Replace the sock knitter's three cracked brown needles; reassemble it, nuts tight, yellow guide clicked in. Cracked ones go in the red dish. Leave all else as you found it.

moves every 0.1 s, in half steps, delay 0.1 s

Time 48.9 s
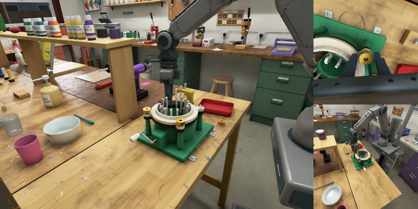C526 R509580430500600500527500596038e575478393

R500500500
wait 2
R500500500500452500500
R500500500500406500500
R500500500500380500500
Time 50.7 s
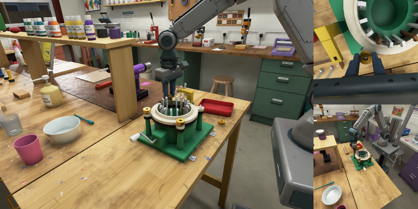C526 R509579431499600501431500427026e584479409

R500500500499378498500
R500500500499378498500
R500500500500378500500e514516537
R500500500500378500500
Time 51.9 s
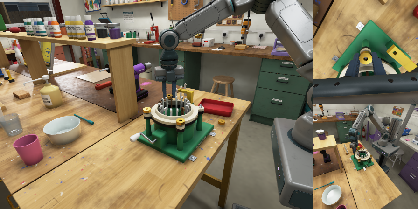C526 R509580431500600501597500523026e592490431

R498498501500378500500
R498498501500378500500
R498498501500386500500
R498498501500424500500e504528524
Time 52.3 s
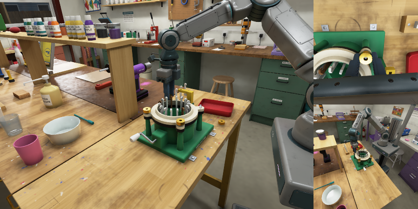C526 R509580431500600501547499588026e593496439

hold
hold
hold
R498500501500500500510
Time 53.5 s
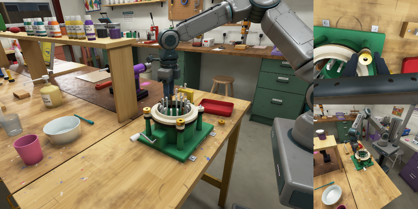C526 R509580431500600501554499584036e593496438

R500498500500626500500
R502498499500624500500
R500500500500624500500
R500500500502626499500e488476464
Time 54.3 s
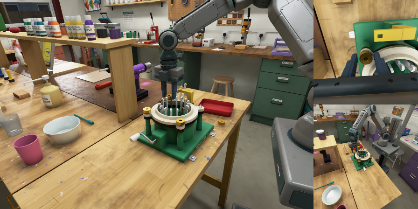C526 R509580431500600501573500431036e588484422

R500500500500626500500
R500500500501626502500e488488468
R500498500500626500500
R502500499500624500500
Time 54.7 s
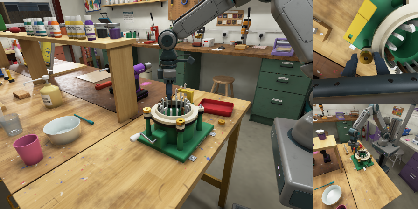C526 R509579431500600501494501400036e586481414

R500500500500624500500
R500500500500626500500
R500498500500626500500
R500500500500626500500e489494474
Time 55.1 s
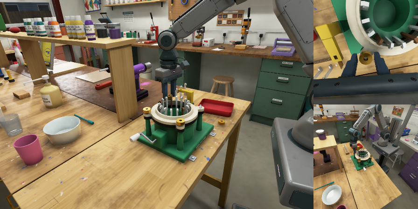C526 R509579431500600501427500432036e583479408

R502500499500624500500
R501500502500626500500
R500500500502626499500
R499500498502626499500
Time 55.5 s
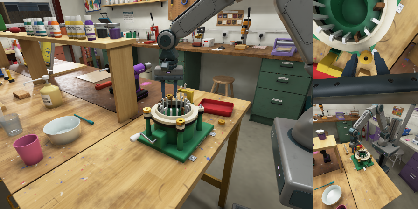C526 R509579431500600500403500524036e580478402

R500500500500624500500e490498478
R500500500501624502500
R501500502500626500500
R499500498500608500500
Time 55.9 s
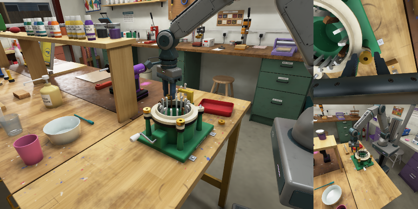C526 R509579431500600500456500590036e578478397

R500500500500578500500
R500500500502546499464
hold
R500500500500504500500
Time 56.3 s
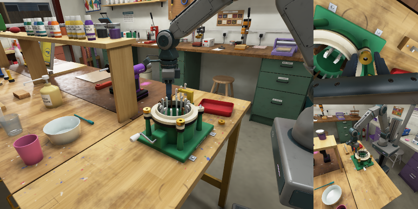C526 R509579431500600500510500599036e576478393

hold
R500500500500472500500
R500500500500426500500
R500500500500388500500
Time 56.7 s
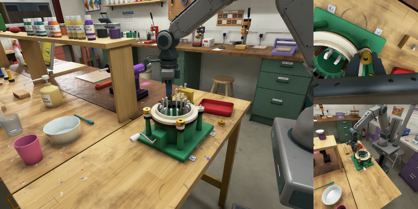C526 R509579431500600500509500600026e576478393

R500500500500374500500e518500531
R500500500500370500500
R500500500500370500500
R500500500500372500500
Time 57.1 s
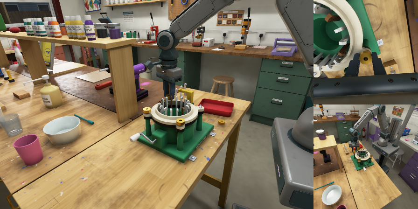C526 R509579431500600501433499574026e579478398

R500500500499372498500
R500500500499372498500
R500500500499370498500
R500500500499370498500e514506537
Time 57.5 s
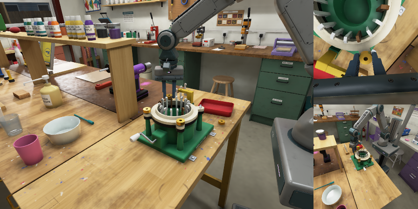C526 R509579431499600501400499495026e581478403

R500500500499372498500
R500500500499372498500
R500500500499372498500
R500500500499370498500
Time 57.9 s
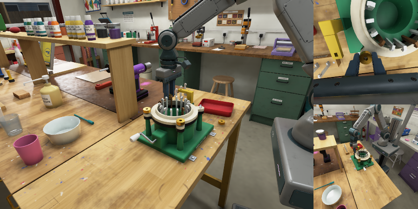C526 R509579431499600501442500418026e584479410

R500500500499370498500
R500500500500372500500e515516539
R500500500500372500500
R500500500500372500500
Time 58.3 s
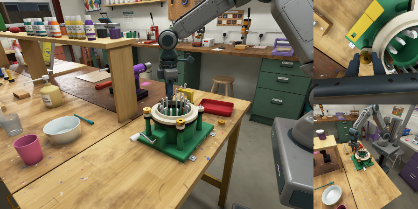C526 R509579431500600501528501404026e587482417

R500500500500370500500
R500500500500370500500e514524542
R500500500500372500500
R500500500500372500500
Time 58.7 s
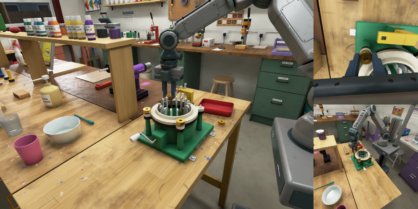C526 R509579431500600501593500462026e590486425

R500500500500372500500
R500500500500372500500e511536545
R500500500500372500500
R500498500500370500500
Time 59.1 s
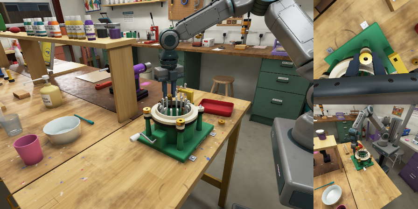C526 R509579431500600501588500548026e592492433

R500498500500370500500
R498498501500398500500
R498498501502446499500
hold
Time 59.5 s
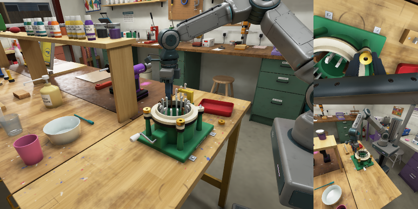C526 R509579431500600501522499598026e594499441

hold
R500500500500502500510
hold
hold
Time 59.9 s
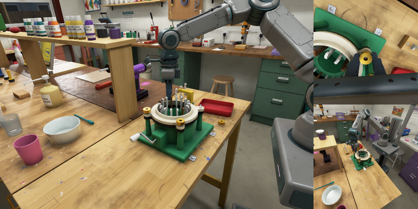C526 R509579431500600501515499599028e594499441

R500500500
R500500500502508499500
R500500500500548500500e498488490
R500500500500594500500
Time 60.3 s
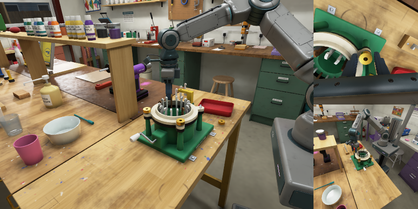C526 R509579431500600501515499599036e594499441

R500500500500620500500
R500500500500624500500
R500498500500626500500e493468464
R500498500500626500500
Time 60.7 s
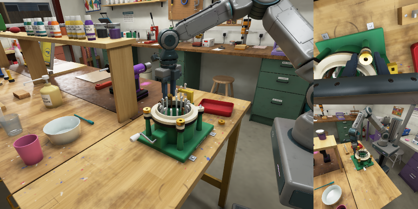C526 R509579431501600501578499562036e592493435

R500500500500626500500
R500500500502624499500
R502500499502624499500e489476461
R500500500501626502500
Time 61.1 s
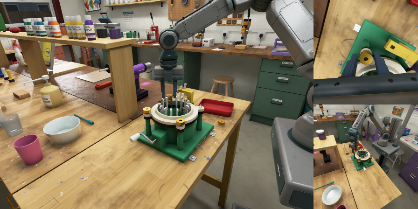C526 R509579431500600500600500490036e590487427

R500500500501626502500
R500498500500626500500
R499500498500624500500
R500500500500624500500e488488468
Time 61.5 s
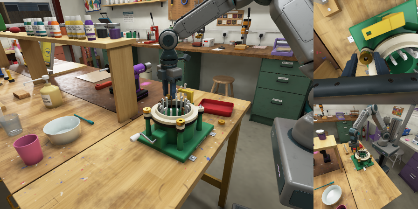C526 R509579431500600501556501417036e588482418

R502500499500626500500
R500500500500626500500
R500500500500626500500
R500500500500624500500
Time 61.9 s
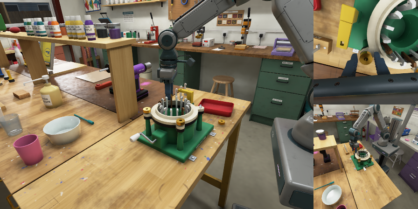C526 R509579431500600501462501407036e585480412

R501500502500624500500
R500498500500626500500e490494476
R500500500500626500500
R500500500500626500500
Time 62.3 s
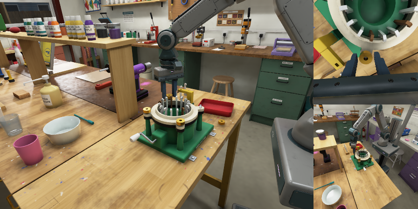C526 R509579431500600501405500470036e582479405

R500500500502624499500
R499498498502624499500
R500500500501626502500
R501500502501626502500e490498478
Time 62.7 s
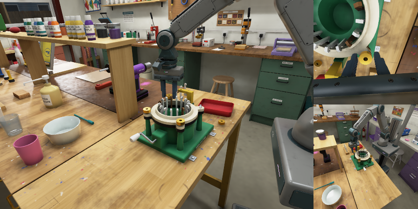C526 R509579431500600501415500553036e579478400

R502500499500626500500
R502500499500620500500
R500500500500594500500
R500500500502562499464
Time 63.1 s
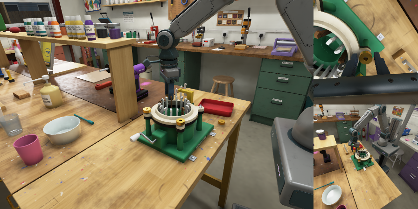C526 R509579431500600500486500599036e577478395

R501500502500532500500
R500500500
hold
R500500500500490500500
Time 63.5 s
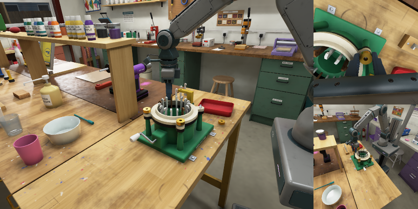C526 R509579431500600500516500599026e576478393

R500500500500448500500
R500500500500404500500
R500500500500378500500e515500530
R500500500500372500500
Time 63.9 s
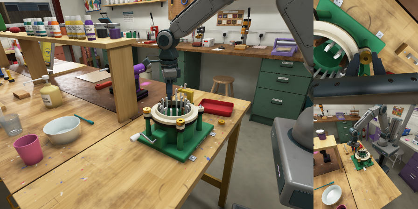C526 R509579431500600501483499598026e577478395

R500500500500370500500
R500500500500372500500
R500500500499372498500
R500500500499372498500
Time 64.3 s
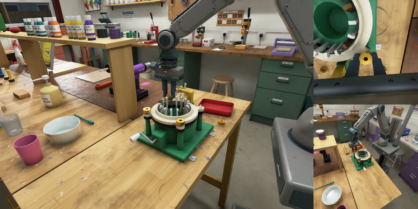C526 R509579431500600501412499548026e580478400

R500500500500370500500
R500500500500370500500e515506535
R500500500499370498500
R500500500499372498500
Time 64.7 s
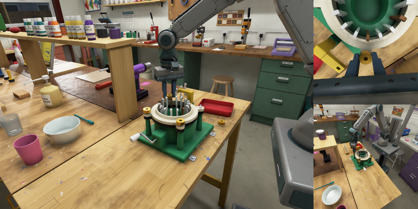C526 R509579431499600501408500461026e583478406

R500500500500372500500
R500500500500372500500
R500500500500372500500e514512537
R500500500500372500500
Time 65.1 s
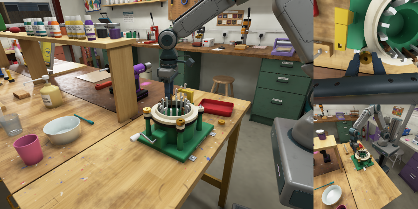C526 R509579431499600501472500404026e585480412

R500500500500370500500
R500500500500370500500
R500500500500372500500
R500500500500372500500e514524542
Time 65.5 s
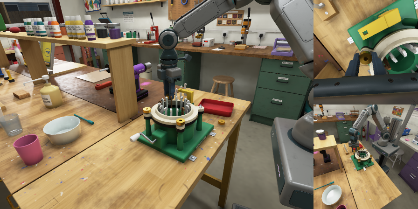C526 R509579431500600500558501419026e588483420

R500500500500372500500
R500500500500370500500
R500500500500372500500
R500498500500372500500e511532545
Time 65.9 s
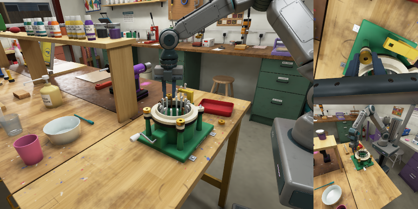C526 R509579431500600500600500495026e591488428

R500498500502372499500
R500498500500370500500
R500498500500370500500
R500498500500380500500e505538537
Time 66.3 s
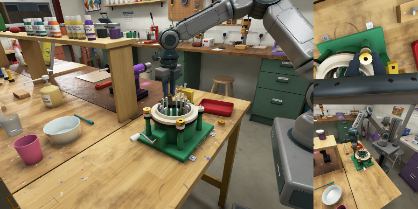C526 R509579431500600501567499575026e593494436

R500498500500422500500
R500498500500468500500
hold
R500498500500500500500
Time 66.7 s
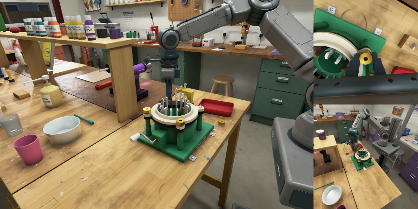C526 R509579431500600501515499599026e594499442

hold
R500498500500500500510
hold
hold
hold
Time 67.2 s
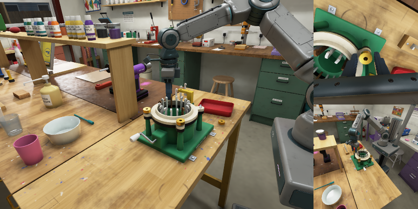C526 R509579431500600501515499599036e594499441

R500502500500526500500
R500502500500572500500
R500500500500610500500
R500498500500624500500e492466462
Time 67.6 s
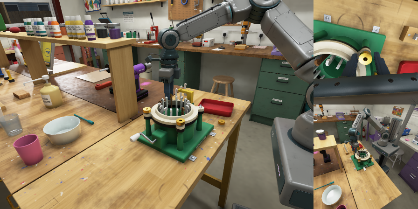C526 R509579431500600501545499589036e594497440

R500498500500626500500
R500500500500626500500
R500500500502624499500
R500500500502624499500e488472462
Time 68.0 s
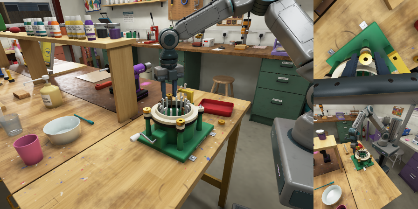C526 R509579431500600500597500523036e592490432

R500500500500626500500
R500500500500626500500
R500500500500626500500
R500498500500624500500e488482464
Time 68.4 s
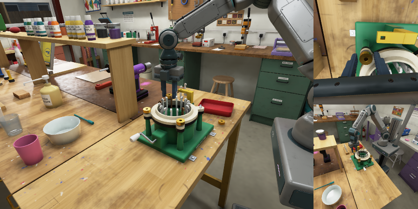C526 R509579431500600500580500440036e589485424

R500500500500624500500
R502500499502626499500
R499500498502626499500
R500498500500626500500e489488470
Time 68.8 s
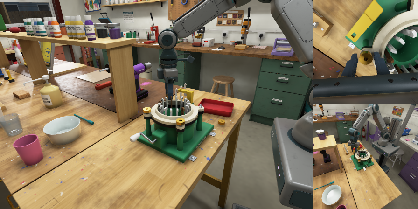C526 R509579431500600501505501400036e586481416

R501500502501624502500
R501500502501624502500
R499500498500624500500
R500498500500626500500
